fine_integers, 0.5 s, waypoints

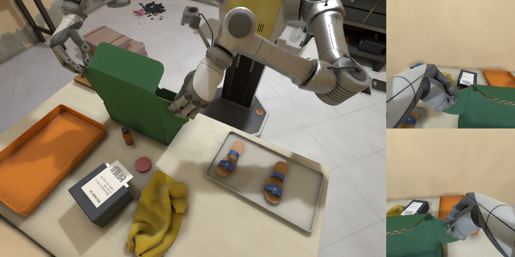R 747 -315 216, 20 53 -82, 94 -35 0, 0, tips 17 41 134, 24 55 134, 7 56 136, -11 57 132. L 741 2 217, 22 -53 -82, -93 -38 -1, 0, tips 17 -41 134, 24 -56 135, 6 -56 135, -11 -57 132. Base. Camera 1038 203 619, -52 -26 -81, -47 88 2
74688,-31467,21638,-22289,-15426,-7016,0,1690,4052,13403,2419,5503,13434,651,5578,13568,-1124,5705,13193,74141,163,21658,22551,-15167,7154,0,1697,-4097,13404,2393,-5554,13454,605,-5631,13537,-1149,-5697,13202,0,0,0

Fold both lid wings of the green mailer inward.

72677,-29980,21611,-24633,-12527,-7776,46,1793,5361,12984,2344,5104,13269,617,5015,13309,-1129,5414,13020,72126,-1416,21582,24856,-12101,7887,0,1777,-5383,12921,2317,-5108,13257,581,-5149,13321,-1129,-5296,13046,-5,5,2
